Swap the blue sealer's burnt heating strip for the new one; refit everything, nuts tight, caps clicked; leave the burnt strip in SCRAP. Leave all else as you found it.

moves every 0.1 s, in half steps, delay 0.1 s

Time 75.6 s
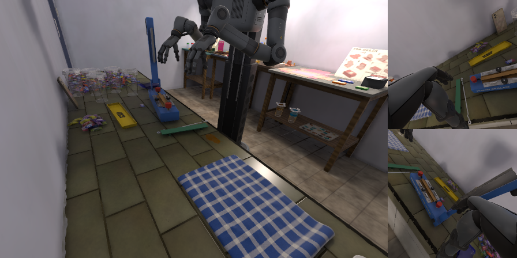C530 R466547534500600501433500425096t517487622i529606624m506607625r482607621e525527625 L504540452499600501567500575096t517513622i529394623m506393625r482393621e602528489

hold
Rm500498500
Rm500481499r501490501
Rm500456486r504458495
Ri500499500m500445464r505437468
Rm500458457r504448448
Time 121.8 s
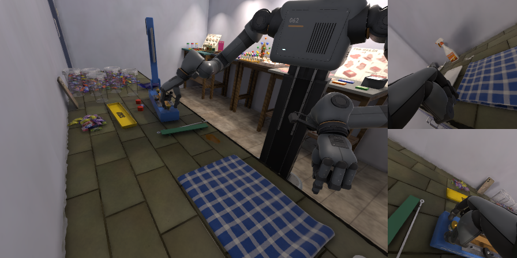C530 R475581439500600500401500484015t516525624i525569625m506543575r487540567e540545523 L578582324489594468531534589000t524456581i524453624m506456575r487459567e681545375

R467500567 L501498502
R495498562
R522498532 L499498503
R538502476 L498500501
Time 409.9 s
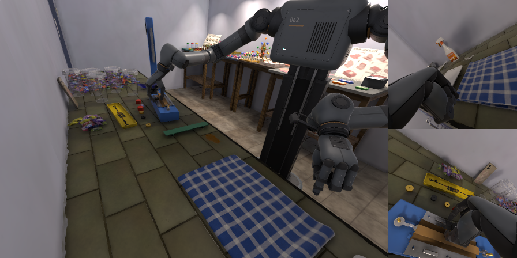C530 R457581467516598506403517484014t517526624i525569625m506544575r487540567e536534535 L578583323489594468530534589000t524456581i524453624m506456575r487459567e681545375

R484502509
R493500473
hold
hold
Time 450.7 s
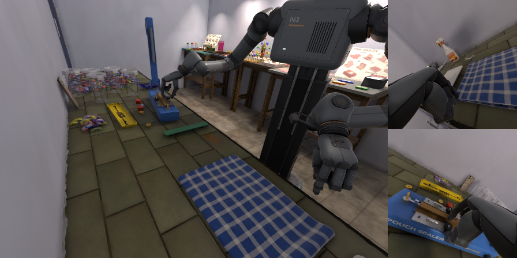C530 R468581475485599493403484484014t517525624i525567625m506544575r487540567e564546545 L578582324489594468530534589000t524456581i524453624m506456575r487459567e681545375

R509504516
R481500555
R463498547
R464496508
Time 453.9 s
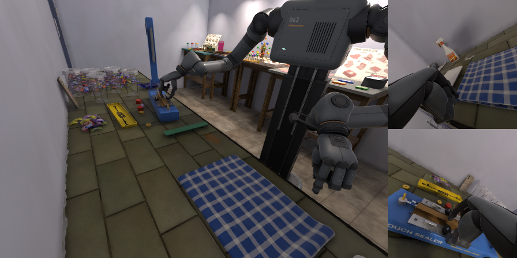C530 R467581472484599494403483485017t513522624i525567625m506544575r487540567e562547543 L578582324489594468531534589000t524456581i524453624m506456575r487459567e681545375

R511508545
R483506571
R463498547
R464494506
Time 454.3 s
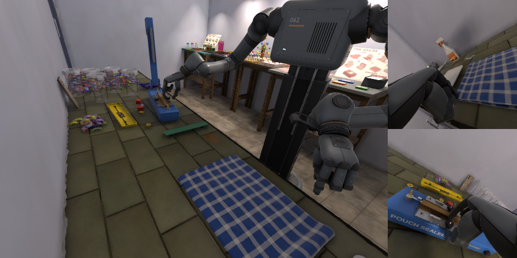C530 R470582477483598494403483484016t517525624i526570625m506544575r487540567e566545547 L579582323489594468530534589000t524456581i524453624m506456575r487459567e682545375

R489492455
R519498428
R536504451
R536508492
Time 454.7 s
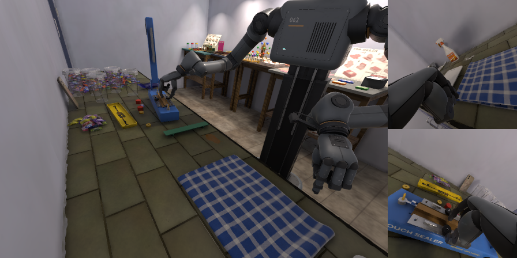C530 R468581470484598494403483485016t515523624i525567625m506544575r487540567e563548542 L578582324489594468531534589000t524456581i524453624m506456575r487459567e681545375

R513508544e526484533
R483508571e514472542
R461498548
R460494512
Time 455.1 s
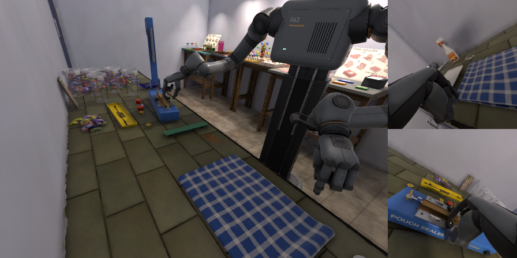C530 R470582477483598494403482484016t517525624i526570625m506544575r487540567e566545547 L579582323489594468530534589000t524456581i524453624m506456575r487459567e681545375

R475492493
R491498495
hold
hold
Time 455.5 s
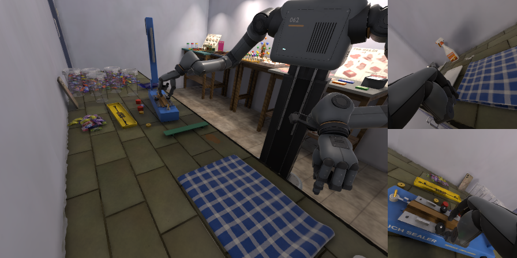C530 R464581478484599494403483485014t517525624i525567625m506544575r487540567e562544547 L578583323489594468530534589000t524456581i524453624m506456575r487459567e681545375

R515500462
R530500430
R539504448
R536508492
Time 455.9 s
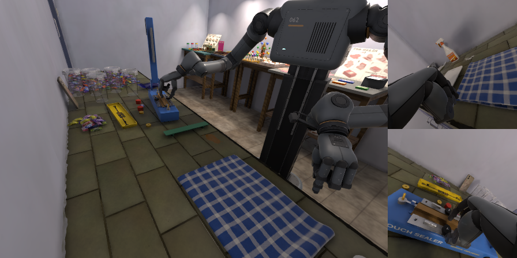C530 R468581470484598494403483485016t515523624i525567625m506544575r487540567e562547543 L578582324489594468531534589000t524456581i524453624m506456575r487459567e681545375

R511508543
R481508572
R462498550e491478521
R464494506e471488498
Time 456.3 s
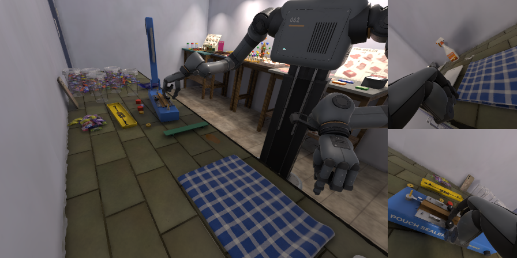C530 R468583479484598494403483485015t517525624i525568625m506544575r487540567e565544548 L578582324489594468530534589000t524456581i524453624m506456575r487459567e681545375

R490492452
R519498428500500500500
R536504451
R536508494
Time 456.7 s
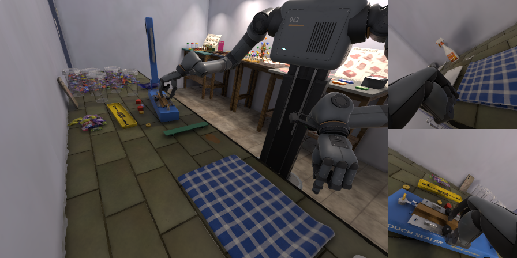C530 R467581472484599494403483485018t513521624i525567625m506544575r487540567e561546544 L578582324489594468531534589000t524456581i524453624m506456575r487459567e681545375

R513508544
R483508571
R463498547
R464494506e471490498
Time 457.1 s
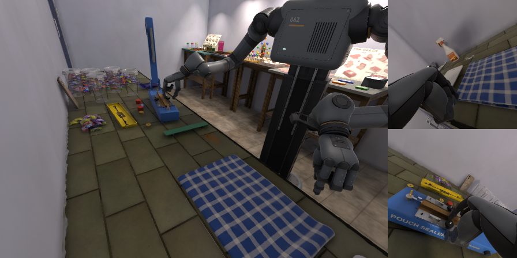C530 R470582477483598493403483484016t517525624i526570625m506544575r487540567e566545547 L579582323489594468530534589000t524456581i524453624m506456575r487459567e681545375

R489492455
R517498429
R536504451
R536508492
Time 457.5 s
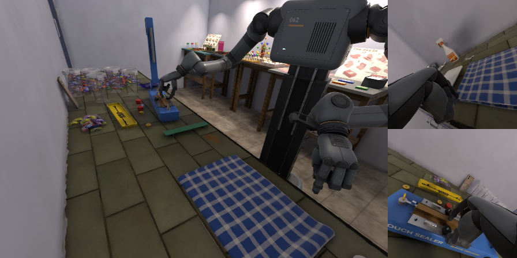C530 R468581470484598493403483484016t515523624i525567625m506544575r487540567e562546543 L578582324489594468531534589000t524456581i524453624m506456575r487459567e681545375

R513508544
R484508573
R462500550
R462494507e471490497
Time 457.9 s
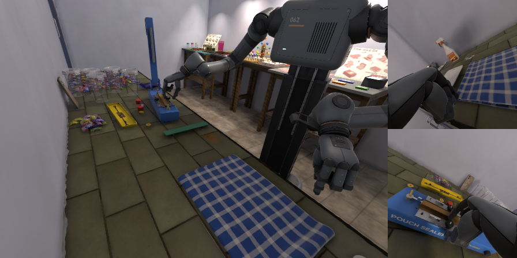C530 R470582477483598493403482484016t517525624i526570625m506544575r487540567e566545548 L579582323489594468530534589000t524456581i524453624m506456575r487459567e682545375

R488490453e469506476
R519498428e480518467
R538504450
R536508492
